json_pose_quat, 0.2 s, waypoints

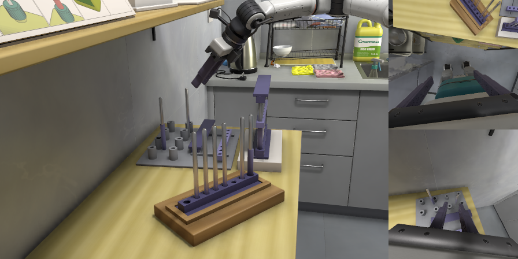R 550 -529 210, 53 -37 -76, -58 -82 -1, 35. L 210 34 327, 0 0 -100, 0 -100 0, 128. Camera 600 649 493, -2 -94 -35, -100 4 -4
{"right": {"position": [0.550, -0.529, 0.210], "rotation": [0.102, 0.894, -0.286, 0.329], "gripper": 0.035}, "left": {"position": [0.210, 0.034, 0.327], "rotation": [0.000, 1.000, 0.000, 0.000], "gripper": 0.128}}

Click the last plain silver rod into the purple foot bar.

{"right": {"position": [0.563, -0.552, 0.206], "rotation": [0.104, 0.894, -0.288, 0.328]}, "left": {"position": [0.210, 0.035, 0.327]}}
